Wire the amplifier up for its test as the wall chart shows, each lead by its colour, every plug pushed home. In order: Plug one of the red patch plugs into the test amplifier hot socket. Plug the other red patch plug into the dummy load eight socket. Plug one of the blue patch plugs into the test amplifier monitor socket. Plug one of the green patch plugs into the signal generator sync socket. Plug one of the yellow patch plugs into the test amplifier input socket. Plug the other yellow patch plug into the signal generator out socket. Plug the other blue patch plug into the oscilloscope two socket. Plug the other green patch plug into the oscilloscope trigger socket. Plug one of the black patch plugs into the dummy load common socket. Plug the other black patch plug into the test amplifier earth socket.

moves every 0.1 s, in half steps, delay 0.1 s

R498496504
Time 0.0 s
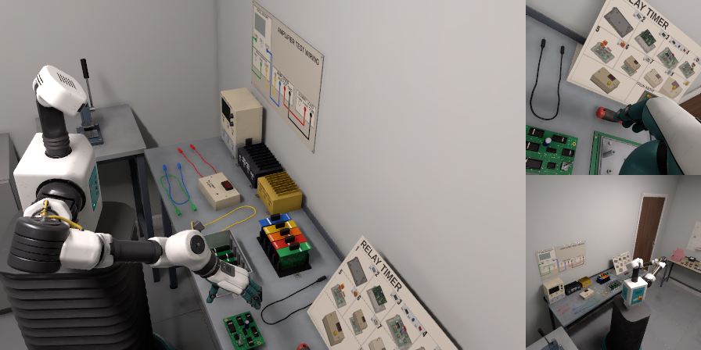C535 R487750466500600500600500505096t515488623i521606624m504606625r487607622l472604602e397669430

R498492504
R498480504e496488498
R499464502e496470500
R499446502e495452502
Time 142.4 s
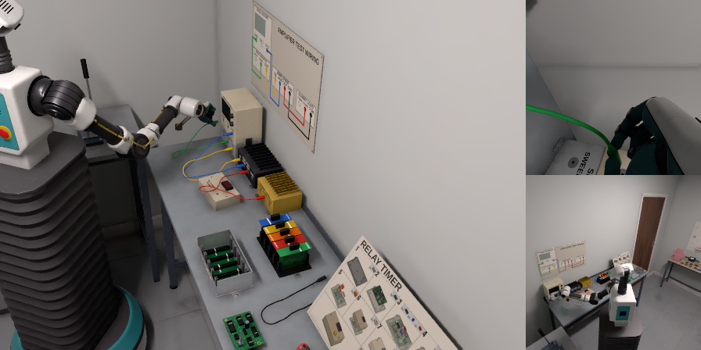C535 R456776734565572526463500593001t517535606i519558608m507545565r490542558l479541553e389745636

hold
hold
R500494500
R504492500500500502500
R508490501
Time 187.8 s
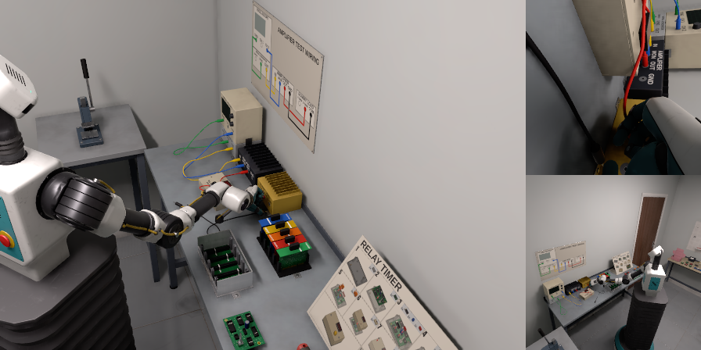C535 R507796613566572521472497596009t517530606i518564608m506543574r490541566l478539560e434741522

R498532499
R496526498t500502500i500497500
Rt500505500i501495500
Ri501495500
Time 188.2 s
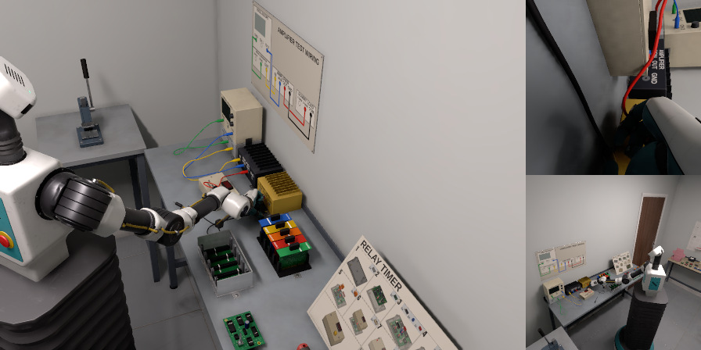C535 R507800613566571524472493596008t517531606i517564608m506543574r490541566l478539560e435740523

Ri501494499
Ri501494499
Ri501495500
Rt501497500i500499499
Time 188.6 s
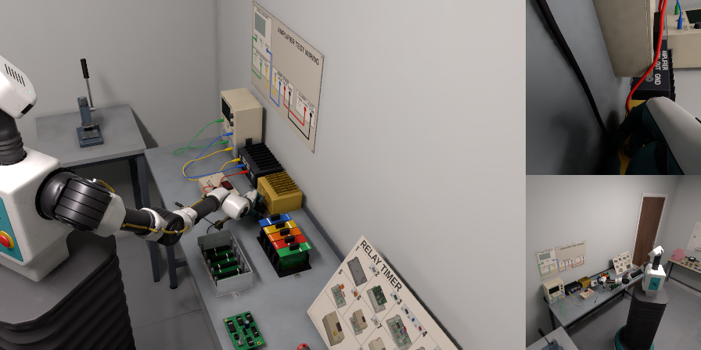C535 R507801613566572524472493596002t517535606i518559608m506543574r490541566l478539560e435740523

R499506497t501501499i501496498m500500499r500500499l501500499
Rt501505498i501493497m500500497r500500497l501500497
Rt501506498i501493497
Rt501506498i501493497m500500497r500500497l501500497
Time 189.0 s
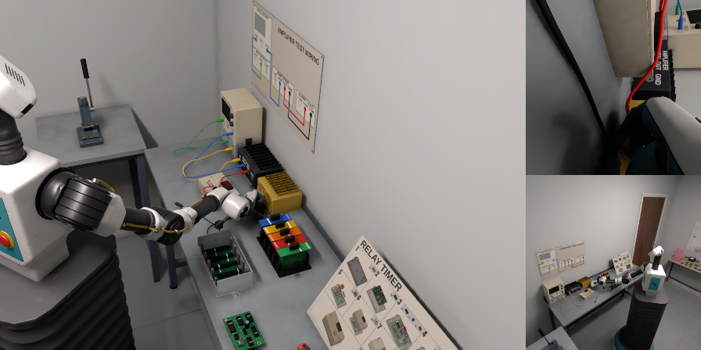C535 R507801613566572524472494596001t517534605i518558607m506543572r490541564l479539558e435740523

R497502496m500500497r500500497l501500497
R497498496m500500497
R494490495494498499500m500500497r500500497l500500498
R489480494490494497500t501506497i501492496m500500497r500500497l500500498
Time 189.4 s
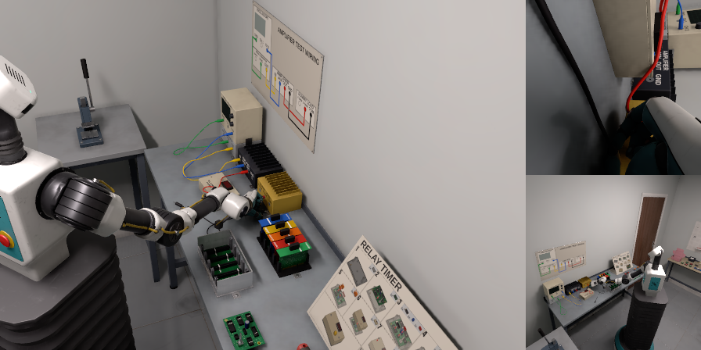C535 R507801613566572523472494596001t517535606i518558608m506543569r490540561l480539555e434740523

R486472493485490494500
R486466493480486492500t501505498i501494497m500500497r500501497l500501498
R489470494481488493500t501503499i501496498
R495476497488492496500m500501498r499501499
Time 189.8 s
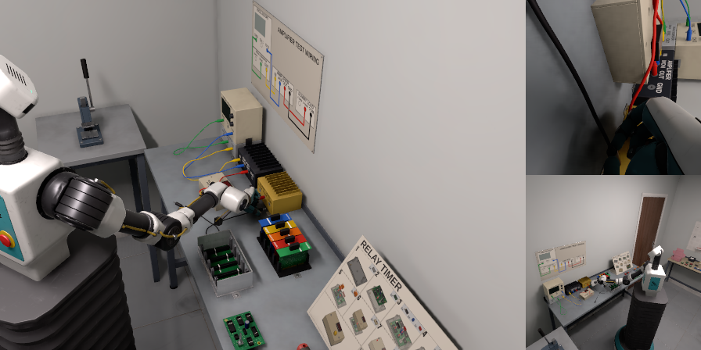C535 R505797611567572521465506594001t517534606i518557608m506544565r490541558l479540552e433742521

R498486499m500501500r499501500l500501500
Rt500503499r500501501l500501501
Rm500500501
hold
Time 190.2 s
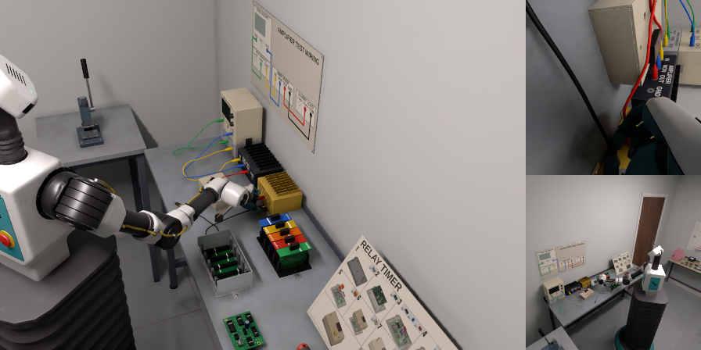C535 R505795611567572520463509593002t518534606i519557608m506544565r490542558l478541552e433742521

hold
R500492500
R505490503501500498500
R510490503
R512492504501498498500
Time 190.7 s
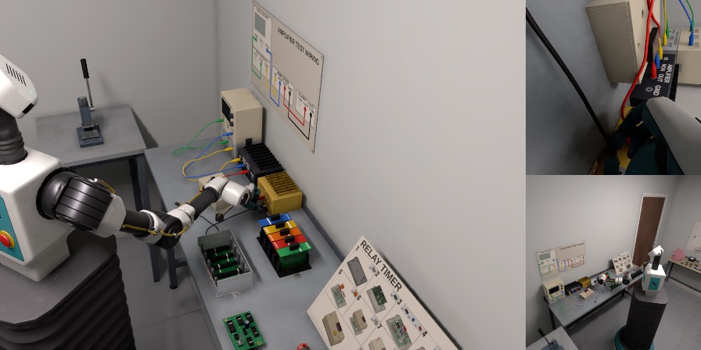C535 R506794612567571520463509593002t518534606i519557608m506544565r490542558l478541553e433742521

R512492504
R509492505
R507494504
R504496502
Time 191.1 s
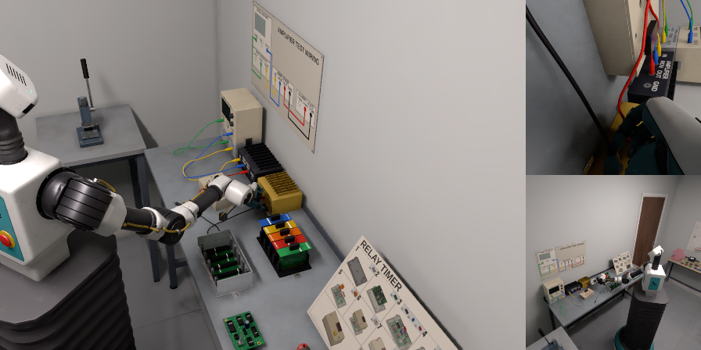C535 R508794613567571521463509592002t518534606i519557608m506544565r490542558l478541553e435739523

R502496501
hold
hold
R500496500t500504498m500500501
